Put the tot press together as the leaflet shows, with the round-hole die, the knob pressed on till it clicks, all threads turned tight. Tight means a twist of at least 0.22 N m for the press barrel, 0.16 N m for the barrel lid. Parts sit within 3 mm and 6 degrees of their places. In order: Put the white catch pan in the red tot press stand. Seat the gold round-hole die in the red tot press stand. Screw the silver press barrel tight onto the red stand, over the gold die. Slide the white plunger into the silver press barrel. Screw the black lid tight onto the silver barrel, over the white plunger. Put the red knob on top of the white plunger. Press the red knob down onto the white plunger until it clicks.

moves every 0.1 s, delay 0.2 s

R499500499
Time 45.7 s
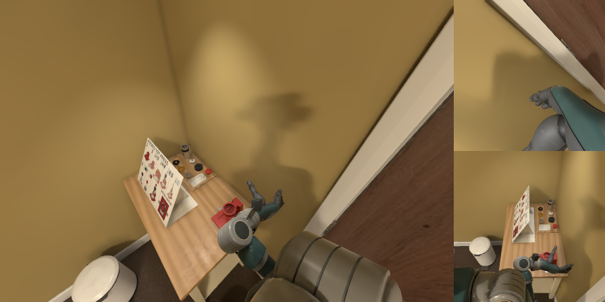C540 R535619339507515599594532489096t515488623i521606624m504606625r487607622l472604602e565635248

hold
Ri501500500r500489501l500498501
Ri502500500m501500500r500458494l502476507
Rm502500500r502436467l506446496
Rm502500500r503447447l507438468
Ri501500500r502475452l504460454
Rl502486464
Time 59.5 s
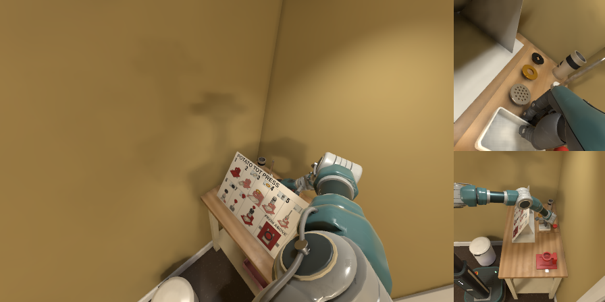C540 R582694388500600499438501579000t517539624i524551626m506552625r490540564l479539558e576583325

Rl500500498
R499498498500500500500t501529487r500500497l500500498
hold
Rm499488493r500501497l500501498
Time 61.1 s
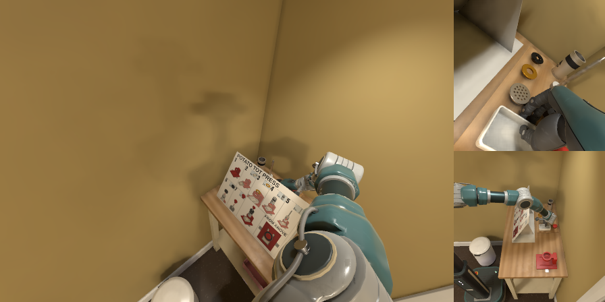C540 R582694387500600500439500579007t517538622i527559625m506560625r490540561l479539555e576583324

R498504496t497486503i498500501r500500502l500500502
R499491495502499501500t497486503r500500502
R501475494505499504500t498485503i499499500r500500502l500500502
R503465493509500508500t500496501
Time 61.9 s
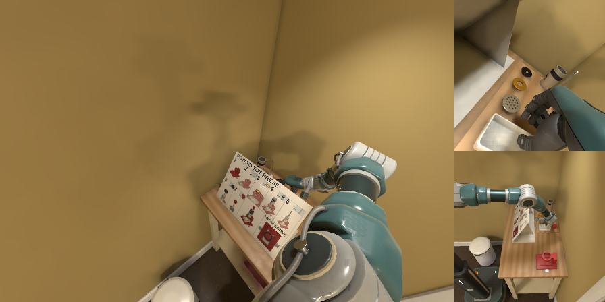C540 R583681384489599513439483577019t514527625i524561625m506561625r491540565l479539559e585572319

R500496499502500502500
Rt500501500
hold
hold
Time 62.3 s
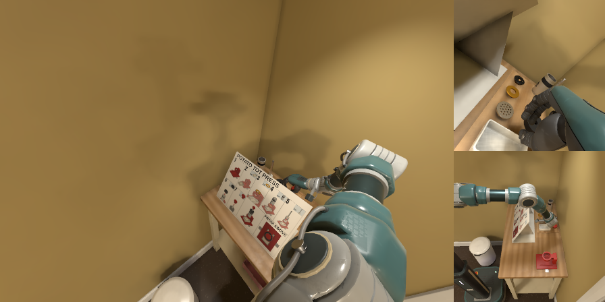C540 R583677384484597520440474576014t515532624i524561625m506561625r490540566l479539559e587569318

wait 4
R494509501493499494500
R490519504487497489500
R490524506486497488500
R493523504489498490500
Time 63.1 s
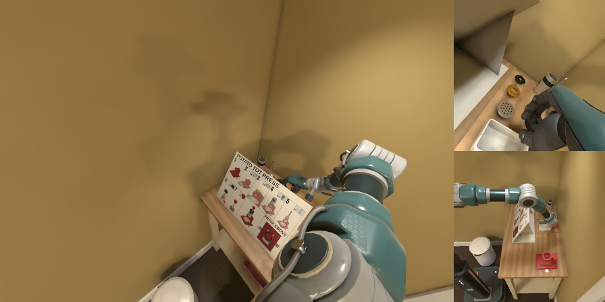C540 R582679384486598516439479576013t515533624i524561625m506561625r490540566l479539559e586569318

R496519502494499494500
R498514499498500497500
R500507498
R500502498
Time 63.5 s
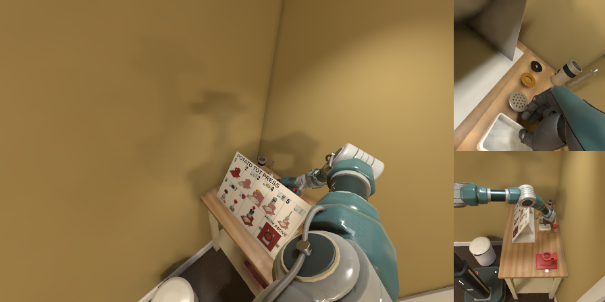C540 R580689385499600500435499576013t515533624i524561625m506561625r490540566l479539559e581576322

hold
hold
R499500498t500502500i500498500m500497500
R500502498t500504500i500496500m500495500
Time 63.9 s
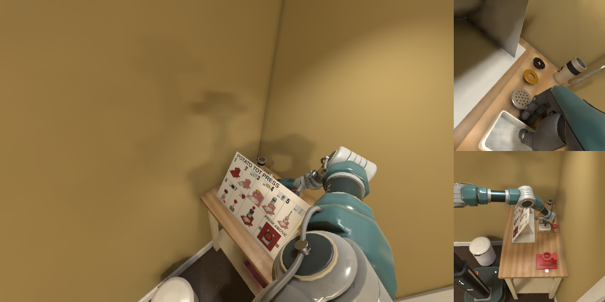C540 R580691385500600500436500576013t515533624i524561625m506561625r490540566l479539559e579578322

R500502498t500504500
R500501498t500504500i500496500m500495500
R500500498500500500500t500504500i500496500m500495500
Rt500504500i500496500m500495500
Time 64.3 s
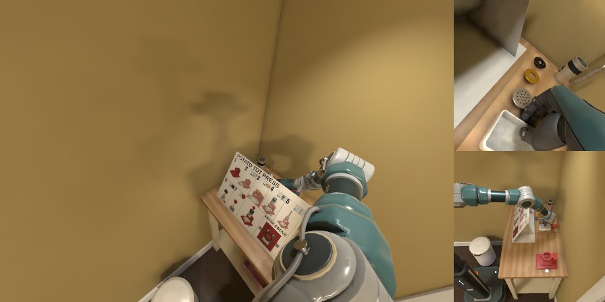C540 R580692385500600500436500576006t515536624i524558625m506556625r490540566l479539559e579579322

Rt500499500i500495500m500496500
Rt500501499i500498500m500499499
Rt501512496i499496498m500495497r500501499l500501499
Rt502523491i498493496m499491494r500500497l501501498
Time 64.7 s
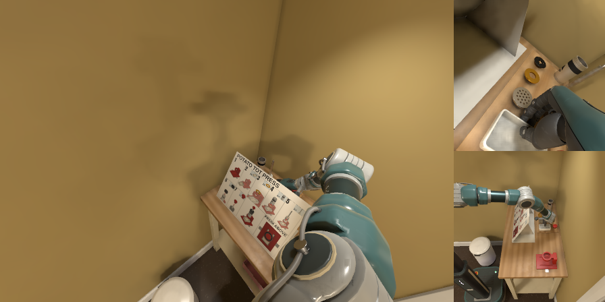C540 R580692385500600500435500576001t515537625i524553626m506553626r490540566l479539559e579580322

Rt503529487i497489495m499487493l501500497
Ri497488495r500500497l501501497
Rt503526488m498487493r500500497
Rl501500498
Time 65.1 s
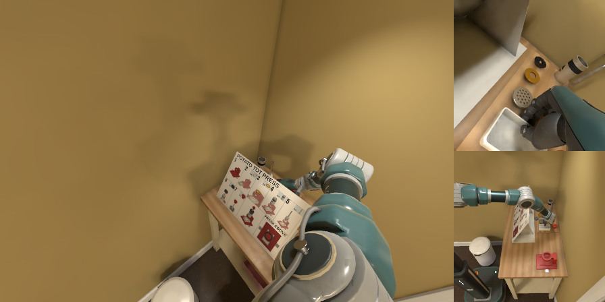C540 R580692385500600500435500576000t516540624i524553625m508552625r490540563l479539557e579580322

Rr500500497l500500498
R499496499500499500500
R499482499501497499500r500501497l500500498
R499467498502494497500
R499454498504487494500r500501498l500501498
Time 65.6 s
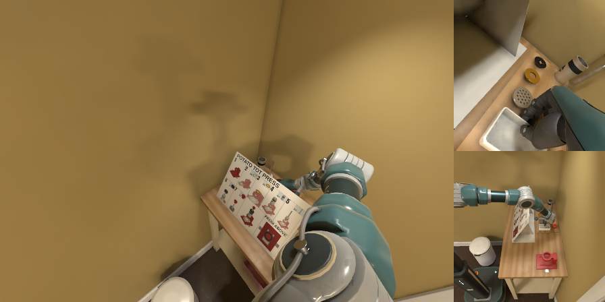C540 R580692385500600500435500576000t516540624i524553625m508552625r490540559l479540554e580577322

R499449497505481492500
R503451494506476490500
R508456491507474488500r500501499l500501499
R514464487507472487500
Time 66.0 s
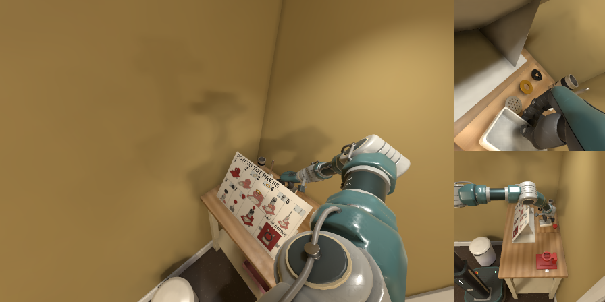C540 R580673385509599507421503561000t516540624i524553625m508552625r490541557l478541552e591561314

R519472484507472487500
R521479481506472488500r500502499
R522484480505472488500
R522488477503472488500
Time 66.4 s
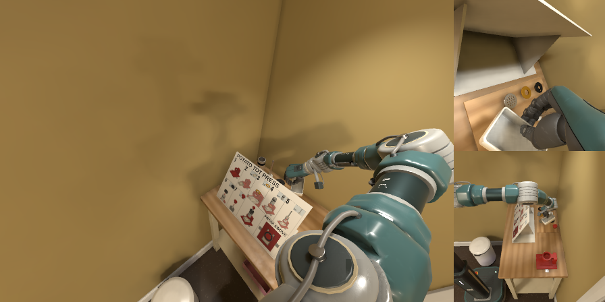C540 R587659381522594524405515527000t516540624i524553625m508552625r490542556l478542551e598552305

R521490475500472488500
R518493473497472488500
R516495473495472488500
R514497472493473487500
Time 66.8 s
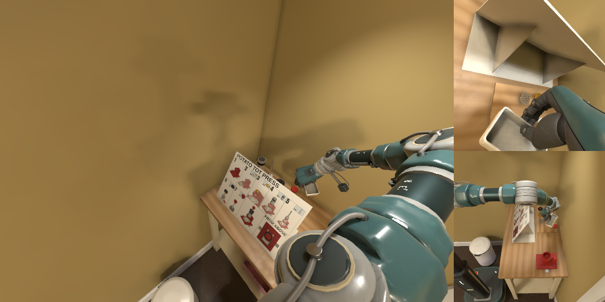C540 R597654372526589537406533488000t516540624i524553625m508552625r490543556l478542551e601546299

R514497472491474487500e499494499
R512499471490474487500
R511500471489474486500
R510501469489474486500i497489495m497486492
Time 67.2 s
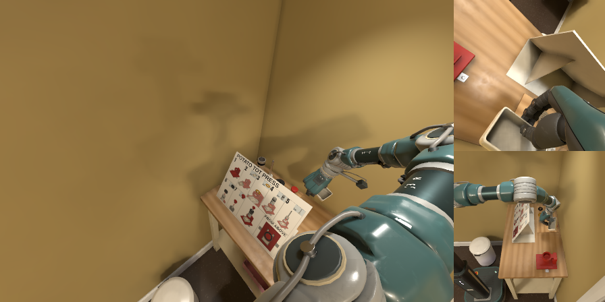C540 R603653360528588539426545450000t516540624i524553625m508552625r490543556l478542551e601542298

R510502467489475488500
R510504463489474489500
R510506460488473490500i498488494m501489494
R509508456488473492500
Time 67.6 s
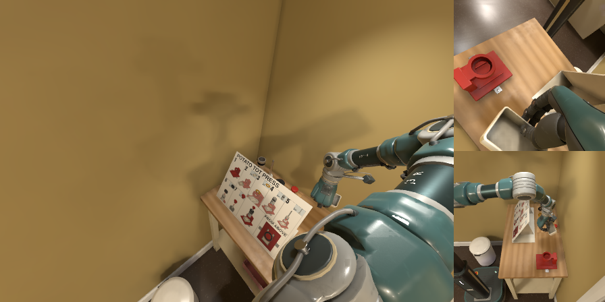C540 R608654347530588536460546421000t515540624i522554625m504551625r490543556l478542551e599537299

R509509452488474495500
R508511449488476498500m498488493e499499501
R507514448488478501500
R505516448488480503500
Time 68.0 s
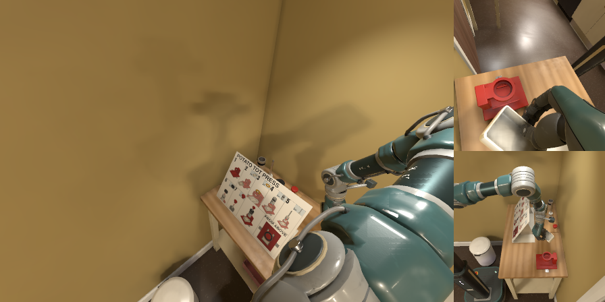C540 R612659328526591532500533406000t516540624i523554625m508552625r490543556l478542551e597534300

R504517449487480504500t503525488m503491495
R503521453486479505500
R503525459486478506500
R502528474486478505500t501525489m501489494
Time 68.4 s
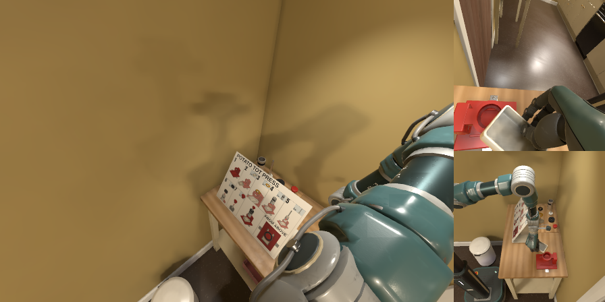C540 R614666307514597522529517406000t516541624i523554625m503551625r490543556l478542551e596538304

R501529488487480505500
R500526497490484504500
R500520500492488503500
R499511500496492501500
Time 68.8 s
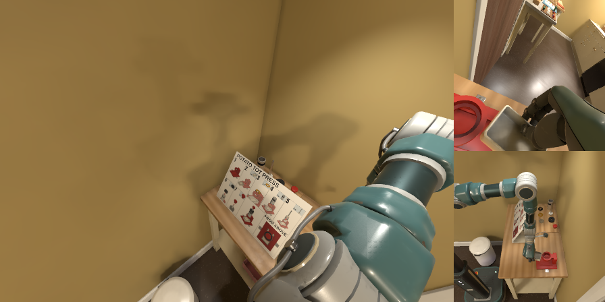C540 R615677297503600507553504415000t516541624i523554625m504552625r490543556l478542551e595547309

R499504500499497500500
hold
hold
R498499499
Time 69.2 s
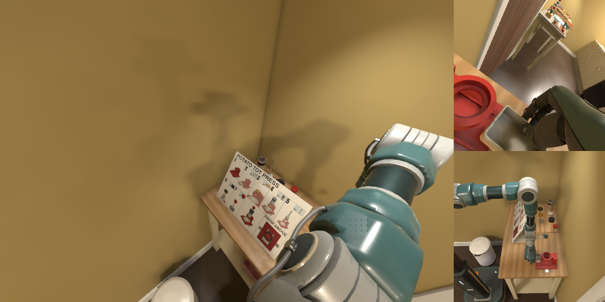C540 R615683297500600500563500422000t516541624i523554625m504552625r490543556l478542551e593554312

hold
R499503499500498499500t500522490i498488495m502490494
R500510498499494498500t499519491i498489495m502491495
R501515498498491497500t498518492i498490496
R501517498498490497500t498517493i498491497m499491496
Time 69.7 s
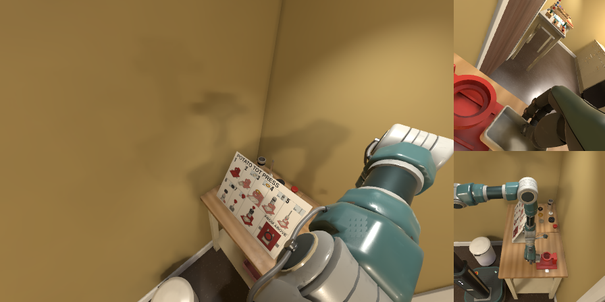C540 R615684297501600500565500424000t516541624i524554625m506552625r490543556l478542551e593556313

R502514500499492497500t498516493i498492497
R505508503m499492496
R508503506t498516494
R508501506t498516494
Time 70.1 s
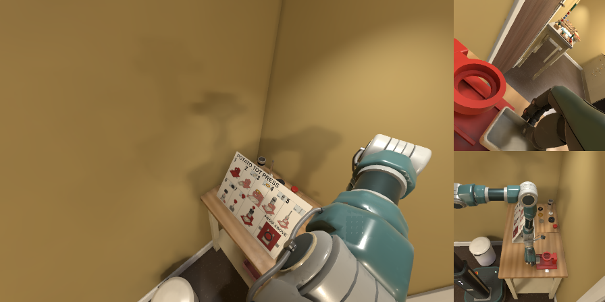C540 R616690296504600498573495432000t515540624i524554625m507552625r490543556l478542551e591563314

R506500505t498515494i499493497
R503500502
hold
hold
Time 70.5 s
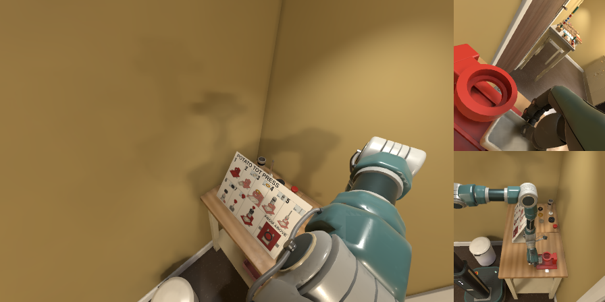C540 R619691299505600498573495432000t515540624i523553625m507552625r490543556l478542551e591564315

hold
R505499504
R510500509t498513495i498495498m499493496
R511500510
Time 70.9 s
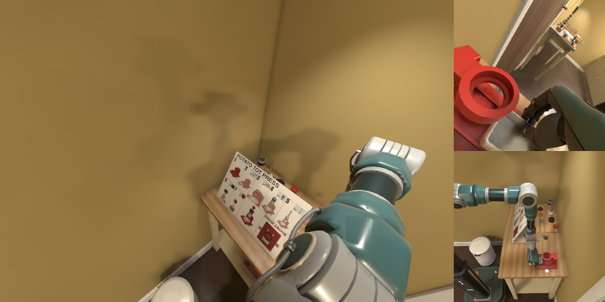C540 R620691300505600498573495432000t515540624i524553625m507553625r490543556l478542551e591564315

R508500507t498512495i499495498
R505500504t498512496
Rt499511496m499493497
Ri499496499
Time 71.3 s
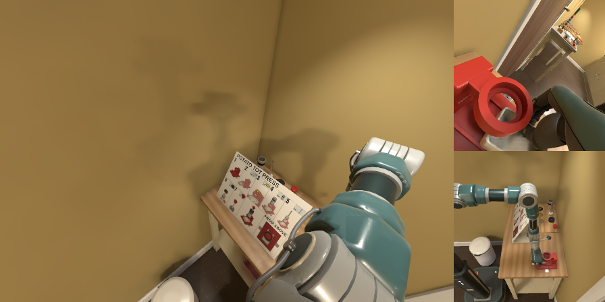C540 R624692303505600498573495432000t515540624i524553625m507553625r490543556l478542551e591564315

hold
R499499499t499508497i499497499m499495497
Rt500503499i500499499m500498499
R499499499500499500500t500499500i500500499m500501500
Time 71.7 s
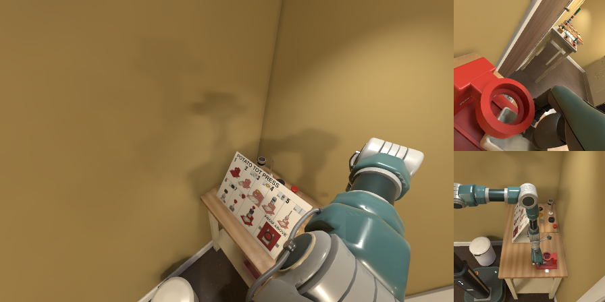C540 R625692303505600498573495432000t515540624i524554625m506553626r490543556l478542551e591565315

Rt500499500i500501500m501501500
R499499499500500500500t500498500i500502500m500502500
Rt500498500i500503500m500502500
Rt500495500i500505500m500506500r500499501l500499501
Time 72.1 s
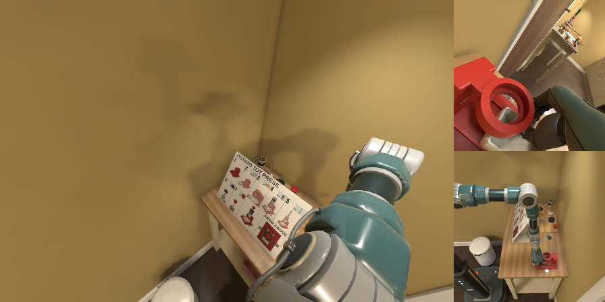C540 R625692303505600498574495433002t515538624i524555625m507554626r490543556l478542551e591565315

Rt500496500r500499502
Rr500498506l501498505
Rr500499504l501499504
Rr500498507
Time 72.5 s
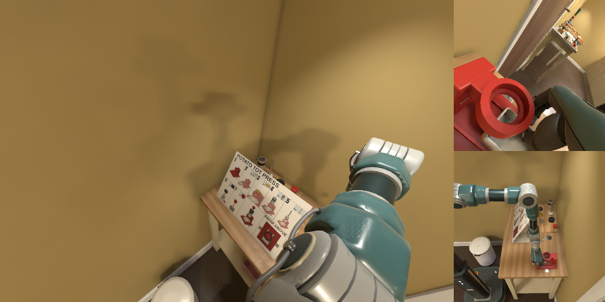C540 R625692303505600498574495433012t515534624i524560625m507560626r490542558l478540553e591565315

Rl501499503
R499500500r500499505
Rr500500502l500499503
Rl500500502
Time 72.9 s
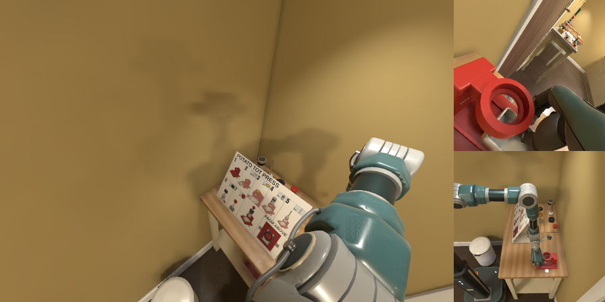C540 R625692303505600498574495433012t515533624i524560625m507561626r490540565l479539557e591565315

hold
hold
R493489495
R487479490
R486478488
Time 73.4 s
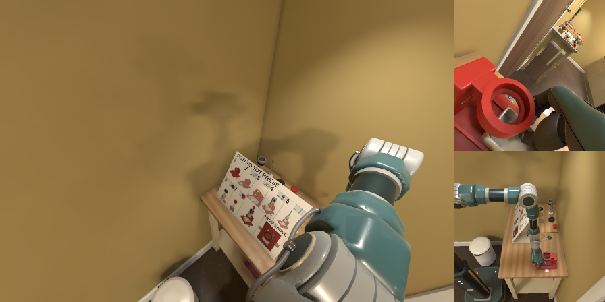C540 R624692303505600498574495433012t515533624i524560625m507561626r490540566l479539559e591565315

R486485489501499499500
R482492491503492494500
R477498492505483488500
R472501492508478485500
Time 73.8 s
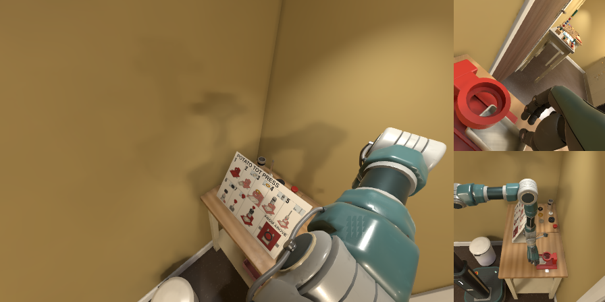C540 R619684299507600499575495434012t515533624i524560625m507561626r490540566l479539559e593557313

R470501492510475483500
R469501492511474482500
R468502492510474482500e478557509
R476508494508481487500
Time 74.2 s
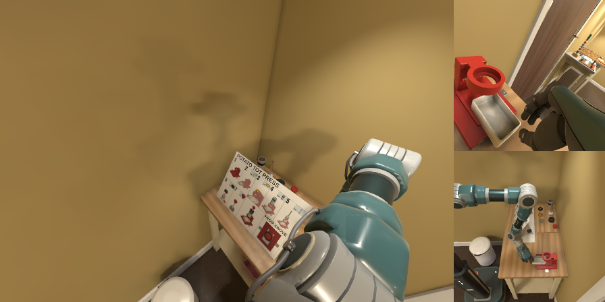C540 R607684296529594518590479463012t515533624i524560625m507561626r490540566l479539559e589571316

R488519498504490494500
R501523500
R506519503
R511511508
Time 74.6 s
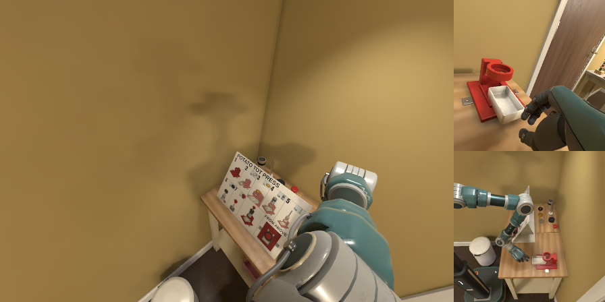C540 R602690295536588530593470478012t515533624i524560625m507561626r490540566l479539559e582588317

R517505514
R522500518
R523499519
R517499514
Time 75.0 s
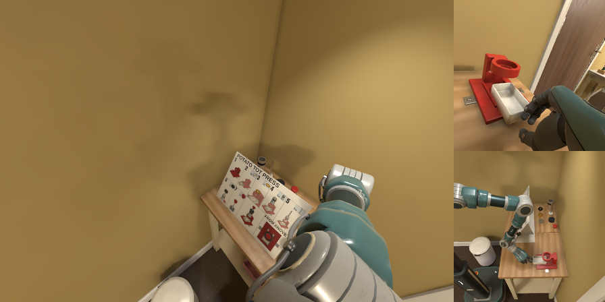C540 R608693300536588530593470478012t515533624i524560625m507561626r490540566l479539559e582587317

R508499506
hold
hold
hold
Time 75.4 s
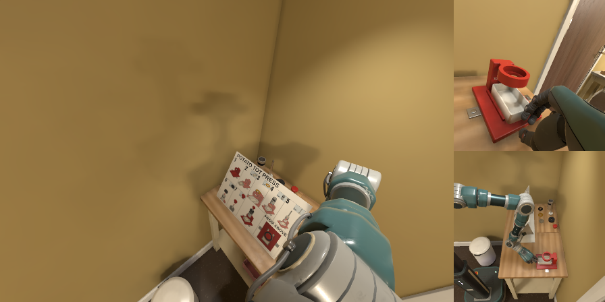C540 R613693304536588530593470478012t515533624i524560625m507561626r490540566l479539559e584584317

R500500500
R502500502
R503500503
R504500503
R504500503
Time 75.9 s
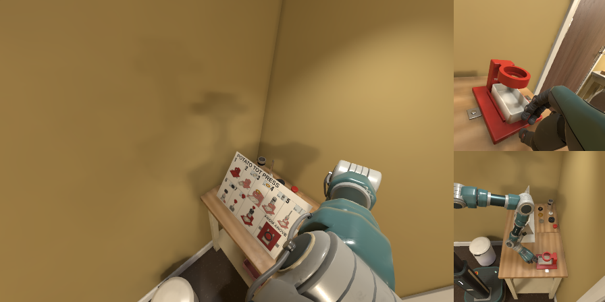C540 R614693305536588530593470478012t515533624i524560625m507561626r490540566l479539559e584584317

R504499503
R504499503i500503501
R499500499
R497500499i501506502
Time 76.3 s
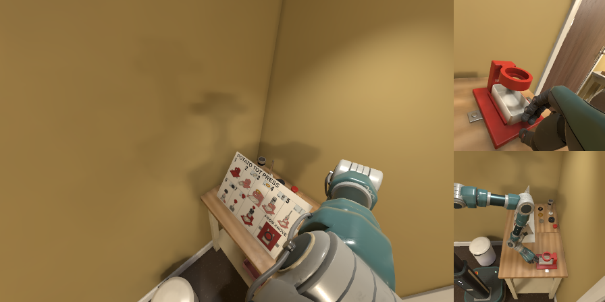C540 R616693306536589530593470478010t515533624i523556624m507561626r490540566l479539559e584583317

Ri501506502
Ri501505502
hold
hold
R495495495t500496500i501508501m500504499
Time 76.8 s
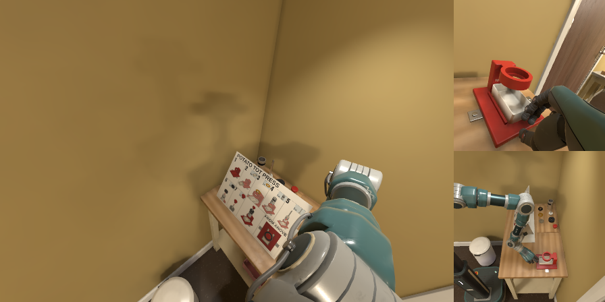C540 R615693306536588530593470478012t515533624i523560626m507561626r490540566l479539559e584584317

R489490490501500499500t500491500i501515500m500509499
R488485489t500485500i500517499m500514499
R490483492t500483500i500515499m500517500
R495488496t500484500i500511499m500516500
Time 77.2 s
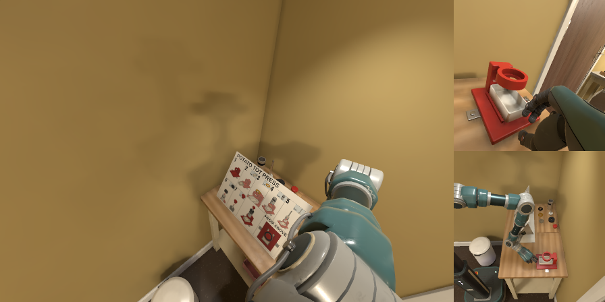C540 R611690303537588530592469477030t515526624i524573626m507569625r490540566l479539559e584583317

Ri500506500
hold
hold
R499499499
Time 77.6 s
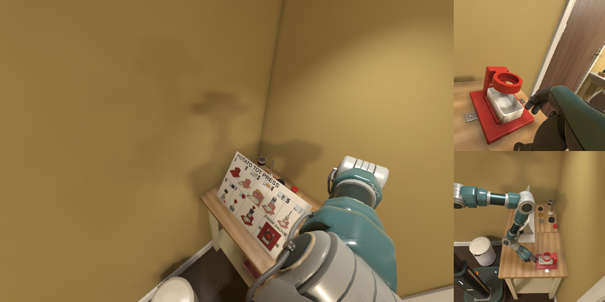C540 R610687302537588530592469477058t515511624i524584625m507584625r490540566l479539559e585580317

hold
R499501499
R499508500e500507500
R499516500e500515500
R499523499e499522500
R500523499e499523501
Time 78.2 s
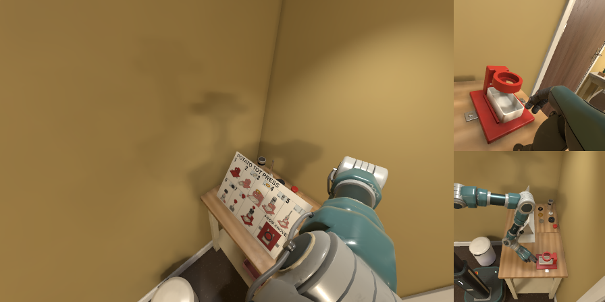C540 R610687302537588530592469477060t515510624i524584626m507584625r490540566l479539559e585581317

R499523499e499523501
R499523500e500522500
R501528501t494494501e498525500
R503531503t489486502e496528501
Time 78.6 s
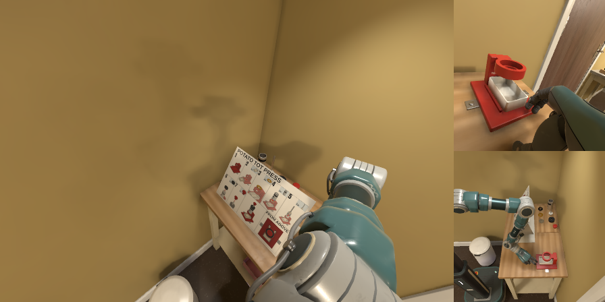C540 R611686302536588531593470477052t522518623i524584626m507584625r490540566l479539559e587581318

R504535504t486478504e495531501
R503503502500500500500t479474505i499497500m499496500e501500500
R504502502t475467505i498495500
Rt475465502i499496500
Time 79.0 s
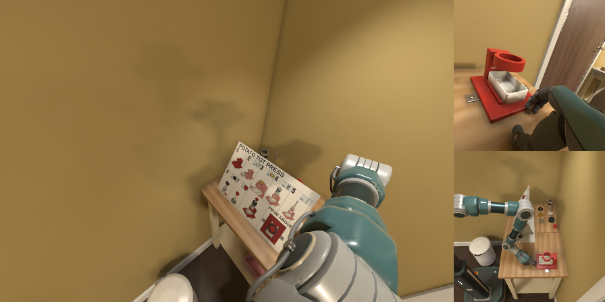C540 R612682303538586533592468476037t531533619i525585625m507584625r490540566l479539559e589579319

Rt476470498
Rt474469497
Rt472468496
R496506500t471468495
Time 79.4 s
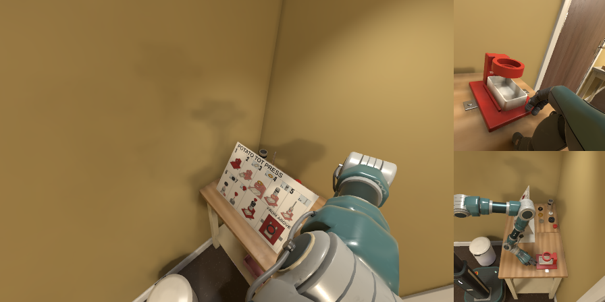C540 R612681302537586535592470476043t524522624i523580625m506581625r490540566l479539559e588576318

R495498500t470468494
R494488499t471469493
R494480498t477475492
R496477499t490488494
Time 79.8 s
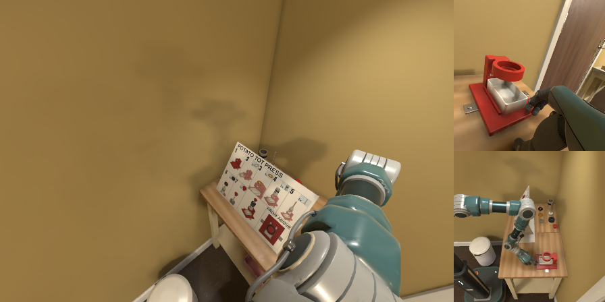C540 R612679302536587534592471476052t514514625i523581625m506581625r490540566l479539559e588574317

R498478499t515514504
R499485499t521520506
Rt518520505
Rt510512502
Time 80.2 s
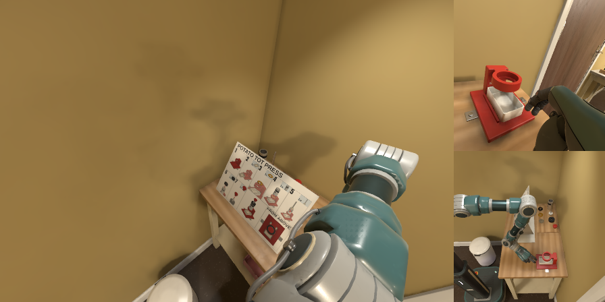C540 R610670301536587533593470477069t500497621i523580625m506581625r490540566l479539559e591565315

hold
Rt502500500i500502500m500502500
R499491499t501497500i500504500m500504500
R499477500
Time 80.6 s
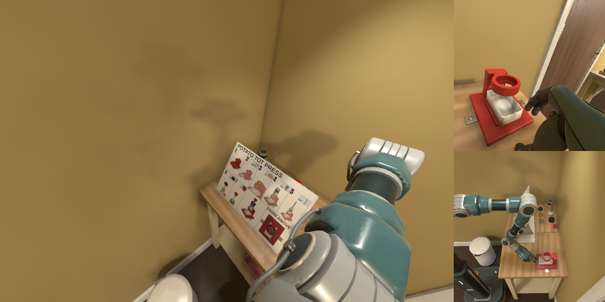C540 R610669301536587533593470477053t514512624i523580625m506581625r490540566l479539559e591564315

R499465500
R499460500
R499462500e508459484
R499466499e506464483
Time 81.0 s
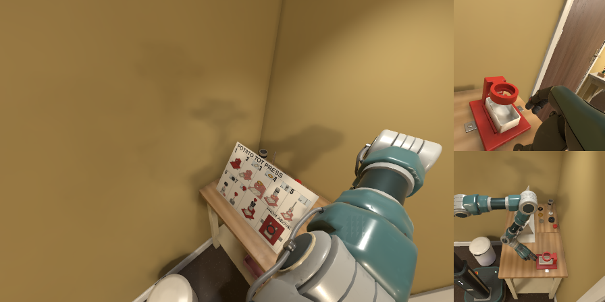C540 R610661301537587532592470477060t515510624i523584625m506584625r490540566l479539559e593556313

R499477499
R499490500
hold
hold
